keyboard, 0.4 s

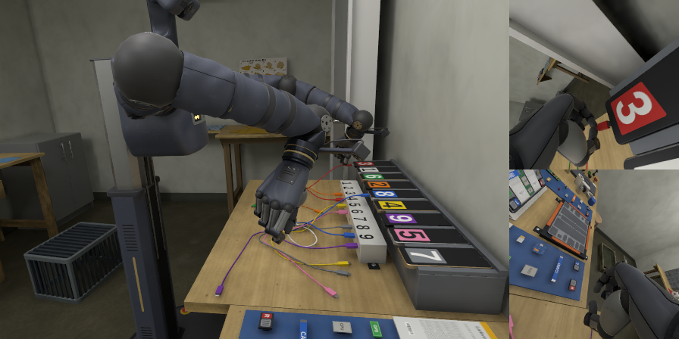R 36 284 528, -17 98 8, -47 0 -88, 6, tips 17 32 106, 18 62 108, 6 44 74, -10 40 66, -21 39 59. L 330 355 1227, -26 97 1, 1 1 -100, 0, tips 15 -40 108, 19 -52 109, 7 -45 63, -10 -43 56, -22 -41 51. Base. Camera 432, -1 28 96, 100 5 0

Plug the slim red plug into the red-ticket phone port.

R> a1 L> a7 w1
